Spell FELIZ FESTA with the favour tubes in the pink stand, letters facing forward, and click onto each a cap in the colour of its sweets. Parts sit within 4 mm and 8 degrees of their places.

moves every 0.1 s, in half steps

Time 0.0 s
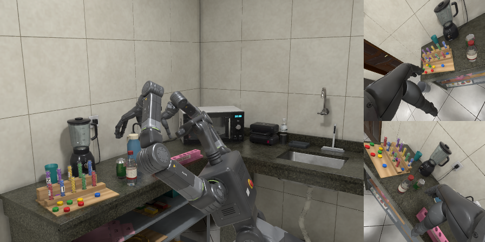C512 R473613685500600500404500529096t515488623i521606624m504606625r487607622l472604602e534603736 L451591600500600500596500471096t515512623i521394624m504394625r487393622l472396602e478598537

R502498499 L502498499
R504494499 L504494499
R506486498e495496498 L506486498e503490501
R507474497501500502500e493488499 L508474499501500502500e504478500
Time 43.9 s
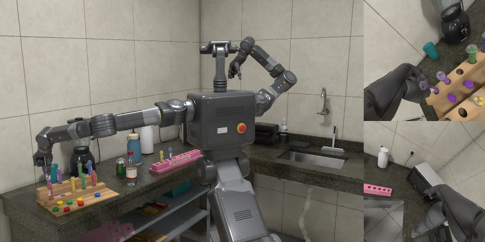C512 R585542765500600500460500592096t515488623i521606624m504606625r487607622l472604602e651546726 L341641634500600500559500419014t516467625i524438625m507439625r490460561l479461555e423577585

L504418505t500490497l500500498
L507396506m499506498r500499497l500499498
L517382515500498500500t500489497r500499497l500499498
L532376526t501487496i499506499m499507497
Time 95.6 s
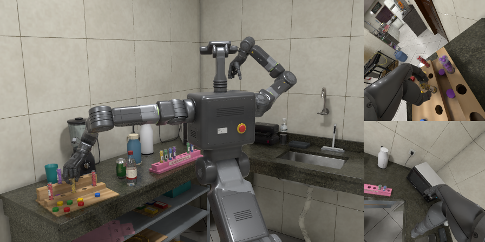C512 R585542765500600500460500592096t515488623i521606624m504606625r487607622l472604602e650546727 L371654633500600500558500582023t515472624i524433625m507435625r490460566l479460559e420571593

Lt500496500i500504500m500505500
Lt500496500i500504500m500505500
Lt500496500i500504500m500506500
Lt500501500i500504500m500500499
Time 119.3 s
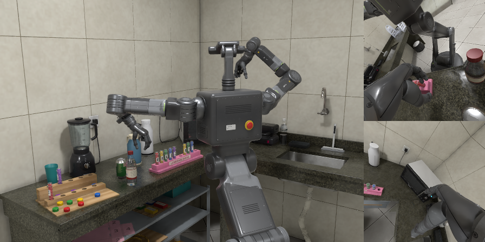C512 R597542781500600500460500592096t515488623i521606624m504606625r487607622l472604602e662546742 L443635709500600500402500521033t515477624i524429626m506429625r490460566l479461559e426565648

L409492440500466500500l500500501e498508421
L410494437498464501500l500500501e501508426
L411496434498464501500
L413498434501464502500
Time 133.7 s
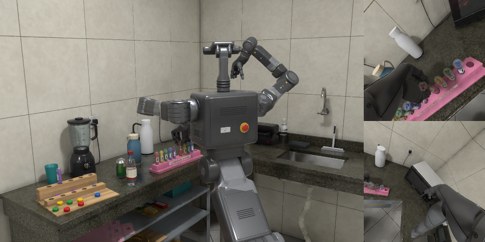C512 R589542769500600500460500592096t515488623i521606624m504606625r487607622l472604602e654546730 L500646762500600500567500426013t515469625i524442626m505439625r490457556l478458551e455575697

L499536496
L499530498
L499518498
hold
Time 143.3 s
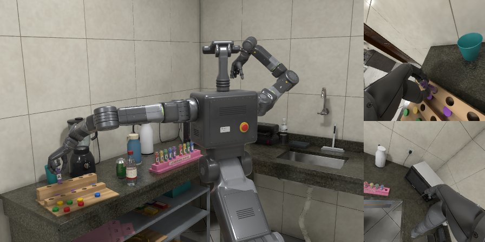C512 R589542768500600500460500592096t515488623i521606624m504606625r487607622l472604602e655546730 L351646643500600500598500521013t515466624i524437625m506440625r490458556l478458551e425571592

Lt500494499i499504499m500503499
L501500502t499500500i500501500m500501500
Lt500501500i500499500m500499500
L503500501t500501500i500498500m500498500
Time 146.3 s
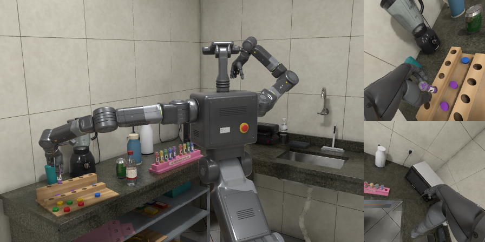C512 R589542768500600500460500592096t515488623i521606624m504606625r487607622l472604602e654546730 L351647643500600500521500402032t515477624i524429625m506429625r490460566l479461560e423573599

Lt500495500m500505500
Lt500495500i500505500m500505500
Lt500495500i500505500m500505500
Lt500496500i500505500m500505500
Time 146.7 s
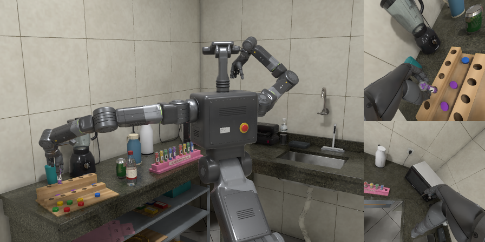C512 R589542768500600500460500592096t515488623i521606624m504606625r487607622l472604602e654546730 L351647643500600500521500402019t515470625i524436625m506436626r490460566l479461560e423573599

Lt500496500i500505500m500505500
Lt500500499i500505500m500506500
Lt500497499i499501500m500501499
Lt501491497i499502499m500502498r500500499l500500499
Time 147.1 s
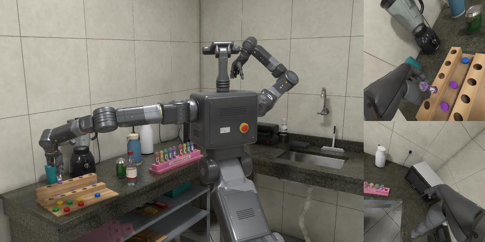C512 R589542768500600500460500592096t515488623i521606624m504606625r487607622l472604602e654546730 L351647643500600500522500402015t515471625i524440626m506440626r490460566l479461560e423573599

Lt501485496i499503498m500503497r500500497l501500497
Lt501486496i499506498m500505498
L503494501m500506498r500500497l501499497
L503478501t501489497r500500497l501500497
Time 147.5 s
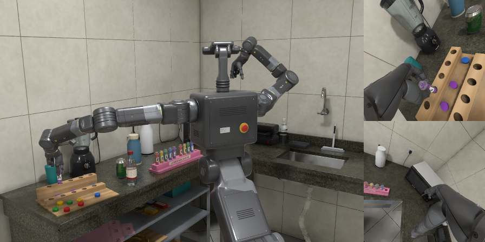C512 R589542768500600500460500592096t515488623i521606624m504606625r487607622l472604602e654546730 L351647643500600500522500402013t515467624i524438625m506439625r491460563l479461557e423573599

L503460501
L503442503r499500497l500500498
L509432507
L526420522500498500500r500499497l500500498
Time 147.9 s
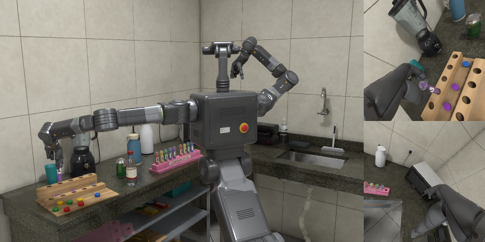C512 R589542768500600500460500592096t515488623i521606624m504606625r487607622l472604602e654546730 L352637643500600500522500402013t515467624i524439625m506439625r490460560l479461554e425573594

L546414540500496500500e523508456
L567420559500494500500r500499498l500499498e526510453
L583434572500494500500e523508461
L595448580500492500500e520504468
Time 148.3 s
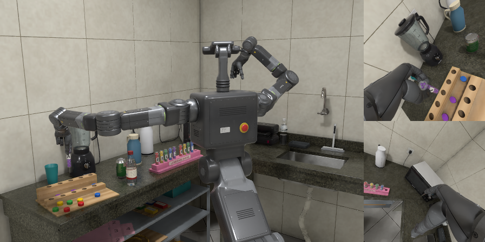C512 R589542768500600500460500592096t515488623i521606624m504606625r487607622l472604602e654546730 L364621654499600500525500403013t515467624i524439625m506439625r490459557l479460552e429574585

L598460583499492498500r500499499l500499499e513502480
L600468587499492498500e504500494
L600474587499492498500
L602478588500492500500r499499499l500499500
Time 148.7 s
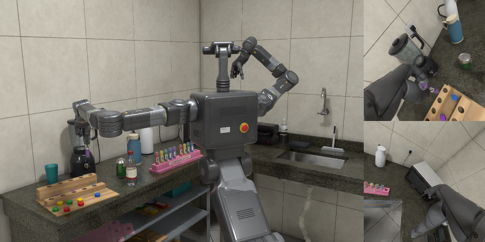C512 R589542768500600500460500592096t515488623i521606624m504606625r487607622l472604602e654546730 L383615670499600499530500405013t515467624i524439625m506439625r490458556l478459551e431574583

L602484588500492500500
L603486590502492499500
L602488588501490497500
L602490588501490497500
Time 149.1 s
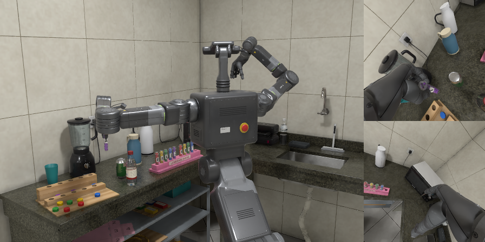C512 R589542768500600500460500592096t515488623i521606624m504606625r487607622l472604602e654546730 L401612686499600500535500406013t515467624i524439625m506439625r490458556l478458551e427572589

L602492588501492497500
L602492588502492499500
L604494588500490500500
Re500500500 L604496588500490500500e472480613
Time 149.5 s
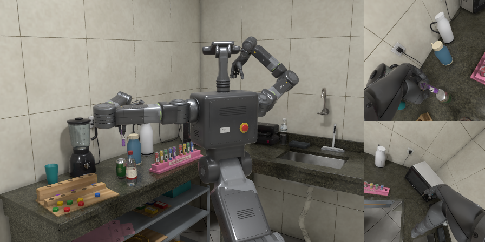C512 R589542769500600500460500592096t515488623i521606624m504606625r487607622l472604602e654546730 L424611705500600500541500409013t515467624i524439625m506439625r490458556l478458551e420570606

L602498588500492500500e478476623
L601498586500492500500e488474630
L601498586499492498500
L601498585502490499500
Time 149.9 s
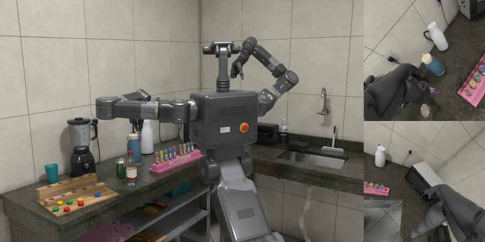C512 R589542769500600500460500592096t515488623i521606624m504606625r487607622l472604602e654546730 L445611723500600499546500411013t515467624i524439625m506439625r490458556l478458551e418565632

L601498585502490499500
L601498585500492500500e537484640
L603498586500492500500e553480643
L601498585500492500500e562486633
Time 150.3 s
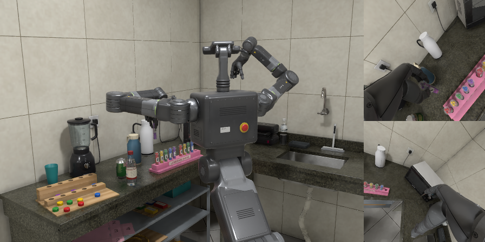C512 R589542769500600500460500592096t515488623i521606624m504606625r487607622l472604602e654546730 L462611738500600499551500414013t515467624i524439625m506439625r490458556l478458551e424562660

L601500585502492499500e574488625
L601498585502492499500
L600498583502492499500
L603496584500492500500
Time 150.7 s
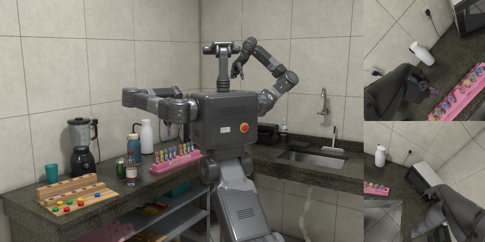C512 R589542769500600500460500592096t515488623i521606624m504606625r487607622l472604602e654546730 L485611758500600500557500418013t515467624i524439625m506439625r490458556l478458551e440560684

L602498582500492500500
L600498583503492501500e617496582
L600500583503492501500
L597514582503492501500
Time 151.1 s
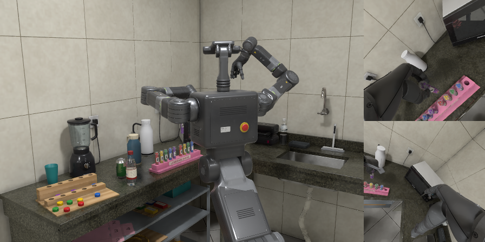C512 R589542769500600500460500592096t515488623i521606624m504606625r487607622l472604602e654546730 L506611775500600499562500421013t515467624i524439625m506439625r490458556l478458551e463560701

L593536577502492499500
L575566563502494499500e616558537
L558590548502496499500e600572524
L535602529e569574511
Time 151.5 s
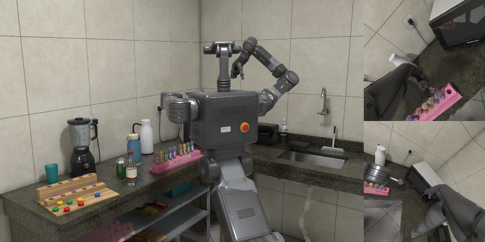C512 R589542769500600500460500592096t515488623i521606624m504606625r487607622l472604602e654546730 L523623789500600499565499424013t515467624i524439625m506439625r490458556l478458551e487570709

L517598515503498501500e548574500
L504578505
L500556500502500499500
L499528498
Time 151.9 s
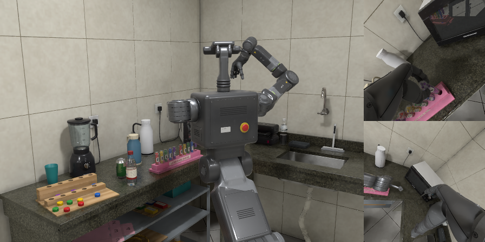C512 R589542769500600500460500592096t515488623i521606624m504606625r487607622l472604602e654546730 L525640791500600499566500425013t515467624i524439625m506439625r490458556l478458551e494582709

hold
hold
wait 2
L497496497
L495496493
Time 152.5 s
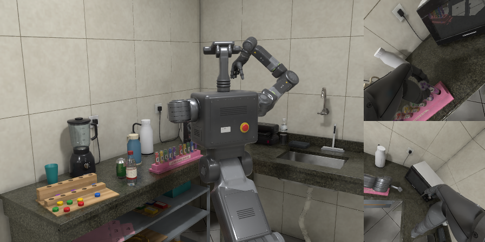C512 R589542769500600500460500592096t515488623i521606624m504606625r487607622l472604602e654546730 L525641791500600500566500425013t515467624i524439625m506439625r490458556l478458551e494583709

L495496493
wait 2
L499496496
hold
L499498496
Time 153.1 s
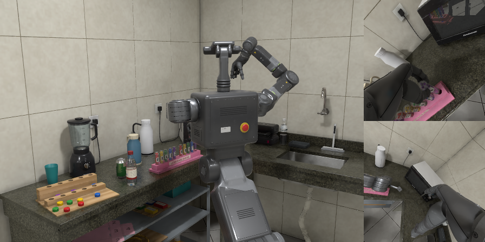C512 R589542769500600500460500592096t515488623i521606624m504606625r487607622l472604602e654546730 L525641791500600500566500425013t515467624i524439625m506439625r490458556l478458551e493583709

L500508496500496500500
L503522492500494500500
L504530494
L500534496
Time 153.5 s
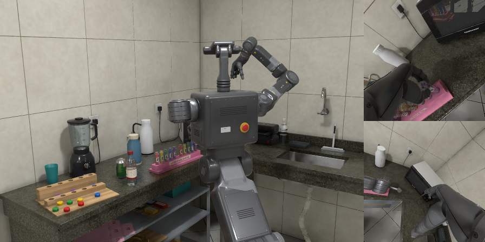C512 R589542769500600500460500592096t515488623i521606624m504606625r487607622l472604602e654546730 L525646790500600500568500427013t515467624i524439625m506439625r490458556l478458551e494585708

L499534496
L499530496
L499518496
hold
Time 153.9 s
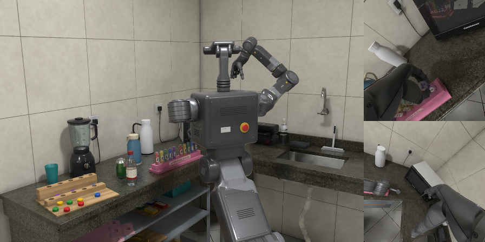C512 R589542769500600500460500592096t515488623i521606624m504606625r487607622l472604602e654546730 L525651790500600500568500427013t515467624i524439625m506439625r490458556l478458551e496588708

hold
hold
L499498498t501494499i499504499m500503499
L499500498t500499500i500501500m500501500
Lt500501500i500499500m500499500
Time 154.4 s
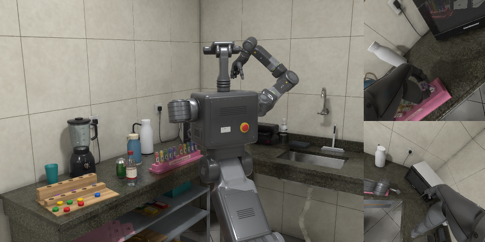C512 R589542769500600500460500592096t515488623i521606624m504606625r487607622l472604602e654546730 L525651790500600500568500427015t515469625i524438626m506439626r490458556l478458551e496589708

L499500496t500501500i500498500m500498500
Lt500502500i500497500m500497500
L499494496t500502500i500497500m500497500
L499476498502498499500t500508500i500492500m500492500r500502502l500501501
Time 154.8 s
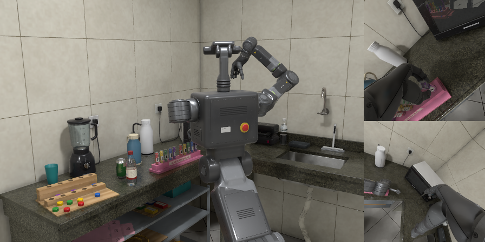C512 R589542769500600500460500592096t515488623i521606624m504606625r487607622l472604602e654546730 L525651790500600500568500427021t515471625i524435626m506435626r490458556l478458551e496589708

L499454496r500502506l501502505
L492430490r500500505l500501503
L484412481500502500500r500500503l501501505
L459412458r500500502l501501504
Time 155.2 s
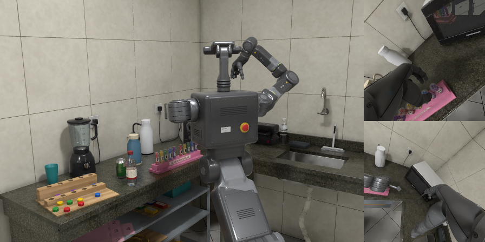C512 R589542769500600500460500592096t515488623i521606624m504606625r487607622l472604602e654546730 L523637788500600501568500427033t515477624i524429626m506429626r490459561l478460556e490583708

L435422434500502500500r500500502
L414442414r500500502l500500502
L407456404500502500500r500500502l500500502e372480454
L406468400r500500502e376480442
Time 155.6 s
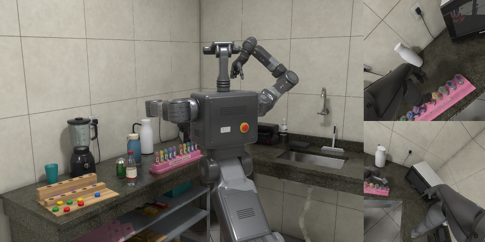C512 R589542769500600500460500592096t515488623i521606624m504606625r487607622l472604602e654546730 L507626772500600502567501426034t515478625i524429626m506429626r490459564l478461559e465578702

L405474398497502499500r500500502
L405480398497504499500
L404484396r500501501
L404488394498502501500e403492403
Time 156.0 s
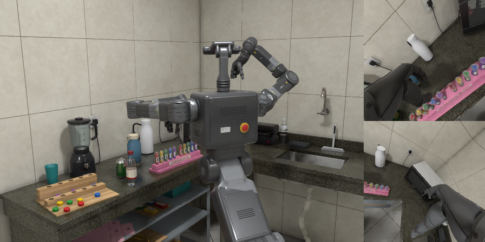C512 R589542769500600500460500592096t515488623i521606624m504606625r487607622l472604602e654546730 L490623754500600502566501425034t515478625i524429626m506429626r490459566l478461560e442576687

L404488394498502501500e413490395
L406492395e420488386
L408494395497502499500
L409496390
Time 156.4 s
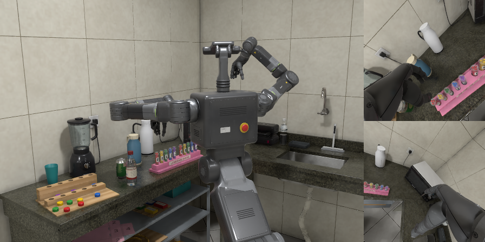C512 R589542769500600500460500592096t515488623i521606624m504606625r487607622l472604602e654546730 L471621734500600501565501424034t515478625i524429626m506429626r490460566l478461560e426574664

L409494392498502501500
L411496391498504501500
L411496391
L413498391500502500500
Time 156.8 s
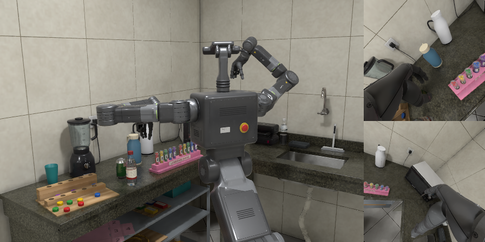C512 R589542769500600500460500592096t515488623i521606624m504606625r487607622l472604602e654546730 L451620709500600501563501422034t515478625i524429626m506429626r490460566l478461560e417574632

L415500390500502500500
L417500389
L416500387500502500500
L419502388e575482338
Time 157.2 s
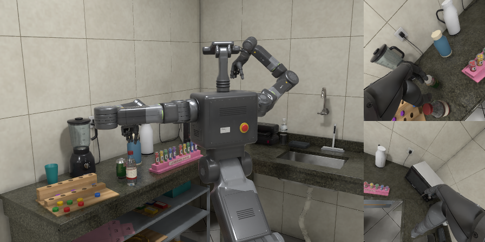C512 R589542768500600500460500592096t515488623i521606624m504606625r487607622l472604602e654546730 L434620687500600501562501421034t515478625i524429626m506429626r490460566l478461560e424570595

L418504386498502501500
L420506388
L420508386500502500500
L422510387500502500500e594484413
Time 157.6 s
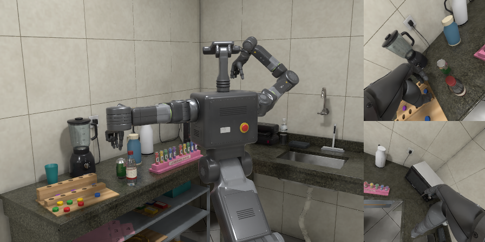C512 R589542768500600500460500592096t515488623i521606624m504606625r487607622l472604602e654546730 L421622667500600501561500421034t515478625i524429626m506429626r490460566l478461560e443566569

L424512386e585490433
L427516387498502501500e574492449
L424520386498504501500e563494459
L427524387e549504472
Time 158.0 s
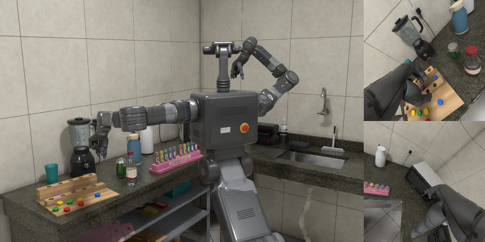C512 R589542768500600500460500592096t515488623i521606624m504606625r487607622l472604602e654546730 L404625641500600501560500420034t515478625i524429626m506429626r490460566l478461560e458564557

L427528387e539518478
L429534386500504500500e526532485
L432538389e516540491
L433548391e506550498
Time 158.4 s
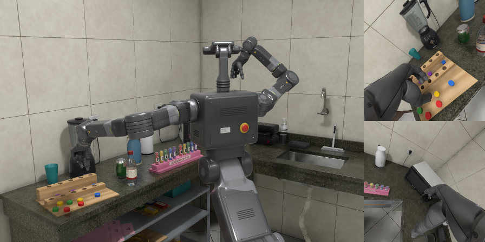C512 R589542768500600500460500592096t515488623i521606624m504606625r487607622l472604602e654546730 L389633618501600501558501419034t515478625i524429626m506429626r490460566l478461560e464570554

L437558396498502501500
L442572403
L448584413499504503500
L461594434
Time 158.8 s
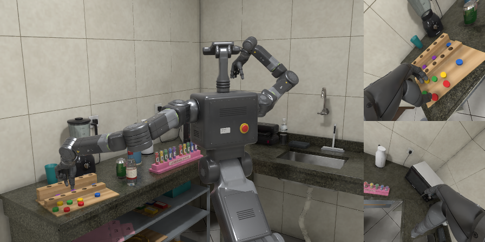C512 R589542768500600500460500592096t515488623i521606624m504606625r487607622l472604602e654546730 L379646600501600502557501418034t515478625i524429626m506429626r490460566l478461560e462582556

L472592457
L485576478
L494554491
L499528498
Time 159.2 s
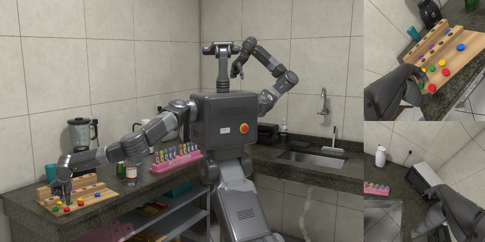C512 R589542768500600500460500592096t515488623i521606624m504606625r487607622l472604602e654546730 L375663594500600501557501418034t515478625i524429626m506429626r490460566l478461560e459591560

L501508502498500501500
L501498502
hold
hold
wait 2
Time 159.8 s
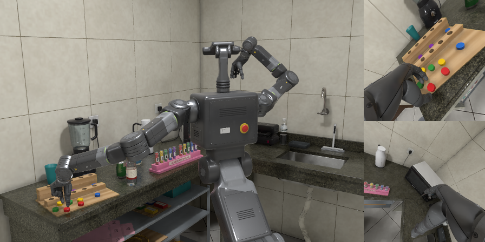C512 R589542768500600500460500592096t515488623i521606624m504606625r487607622l472604602e654546730 L375663594500600501557501418034t515478625i524429626m506429626r490460566l478461560e458592560

L502498506
hold
hold
hold
L500506506
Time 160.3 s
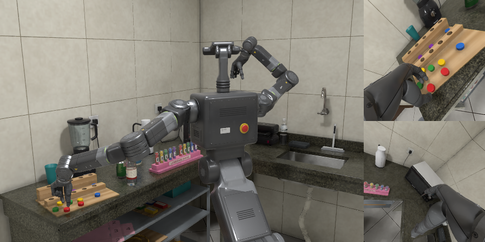C512 R589542768500600500460500592096t515488623i521606624m504606625r487607622l472604602e654546730 L375663594500600501557501418034t515478625i524429626m506429626r490460566l478461560e459592560

L497516510497500499500
L497524508
L496528506
L500526504
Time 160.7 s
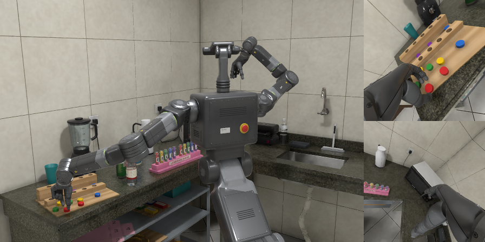C512 R589542768500600500460500592096t515488623i521606624m504606625r487607622l472604602e654546730 L375668595501600500557499418034t515478625i524429626m506429626r490460566l478461560e457594561

L500522504
L501512502
hold
hold
Lt500497500i500504500m500503500
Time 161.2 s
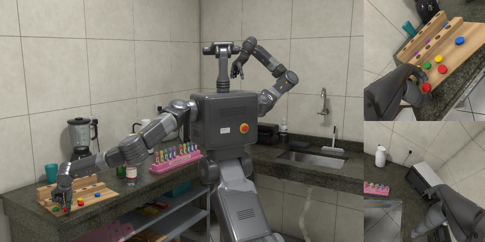C512 R589542768500600500460500592096t515488623i521606624m504606625r487607622l472604602e654546730 L375671596500600500557500418034t515478625i524429626m506429626r490460566l478461560e456596562

Lt500494500i500506500m500505500
Li500506500m500506500
Lt500495500i500506500m500506500
Lt500499500i500502500m500501500
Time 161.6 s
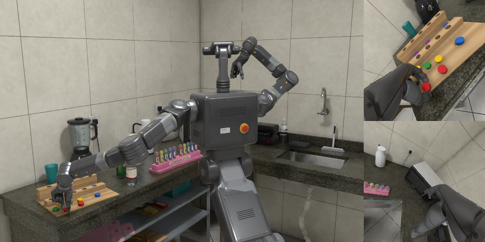C512 R589542768500600500460500592096t515488623i521606624m504606625r487607622l472604602e654546730 L375671596500600500557500418022t515472625i524435626m506435626r490460566l478461560e456596562

Lt501491497i499505498m500504498r500500499l500500499
L501496502t501483495i498507498m500507497r500500497l501500497
L501480502501500502500t501482494i498508497m500508496
L503460503i499509498m500509497r500500497l501499497
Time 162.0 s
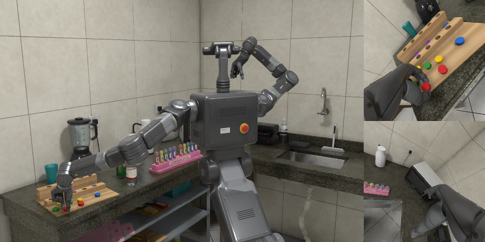C512 R589542768500600500460500592096t515488623i521606624m504606625r487607622l472604602e654546730 L375670596500600500557500418019t515470624i523436625m506435625r490460564l479461558e457595562

L505432507t501484496r500500497l501500497
L507408512
L515390526t501485496r500500497l500500498
L523382542500502500500
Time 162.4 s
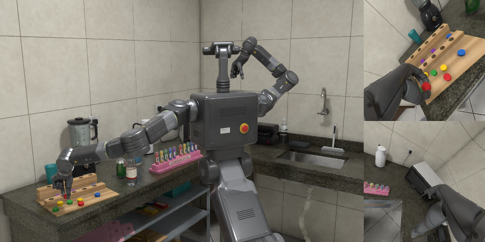C512 R589542768500600500460500592096t515488623i521606624m504606625r487607622l472604602e654546730 L376654598499600500557500418018t515470624i524437626m506436625r490460560l479461555e460586558

L535386561t501487496i498506498m499506497r500499497l500500498
L542398573t501488497i499505498m500505498l500499498
L550412588499502498500t501490497m500505498r500499498l500499498
L557424598i499505498
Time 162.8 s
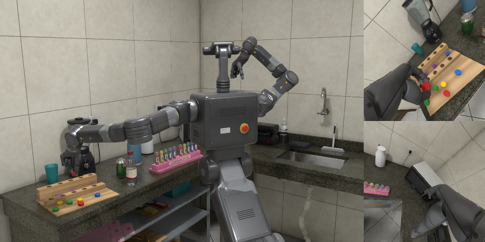C512 R589542768500600500460500592096t515488623i521606624m504606625r487607622l472604602e654546730 L384633611499600500556500417019t515470624i524437625m506436625r490459558l478459552e463573554

L562440607500502500500r500499499l500499499
L565452609502502499500t501488497
L566464611502504499500t501486496i499506498m500507497r500499499l500499499
L569472612i499507498r500499499e471474518
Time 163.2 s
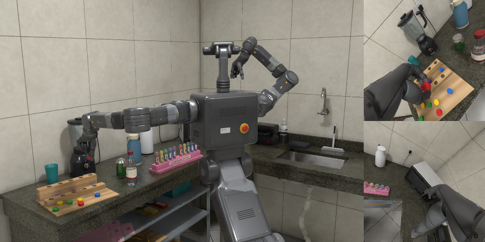C512 R589542768500600500460500592096t515488623i521606624m504606625r487607622l472604602e654546730 L397623633499600500554500416019t515471624i524437625m506436625r490458556l478458551e461564556

L571480614t501485495r499498499e463482521
L573486613500502500500e452494530
L575492612e442500538
L577496611502502499500t501485496m499508497e433506553
